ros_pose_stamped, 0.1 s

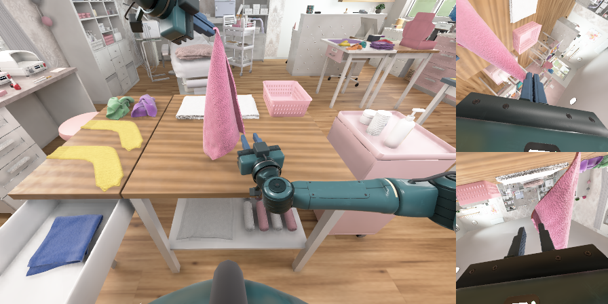R 554 -64 963, 98 19 0, -19 98 -3, 26. L 629 47 1227, 70 -57 -44, 54 2 84, 2. Base. Head 0 40. Camera 114 0 1281, 77 0 -64, 0 -100 0
right_pose: {position: {x: 0.5545, y: -0.0636, z: 0.9626}, orientation: {x: -0.080, y: 0.703, z: 0.057, w: 0.704}}
right_gripper: {position: 0.0263}
left_pose: {position: {x: 0.6295, y: 0.0470, z: 1.2269}, orientation: {x: 0.688, y: 0.497, z: 0.138, w: 0.511}}
left_gripper: {position: 0.0020}
base: {forward: 0.0000, left: 0.0000, turn_left: 0.000}
head: {pan: 0.002, tilt: 0.700}

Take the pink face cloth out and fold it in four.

right_pose: {position: {x: 0.5565, y: -0.0666, z: 0.9625}, orientation: {x: -0.102, y: 0.699, z: 0.035, w: 0.707}}
left_pose: {position: {x: 0.6295, y: 0.0470, z: 1.2270}, orientation: {x: 0.688, y: 0.496, z: 0.138, w: 0.512}}
left_gripper: {position: 0.0002}
base: {forward: 0.0001, left: -0.0001, turn_left: 0.000}
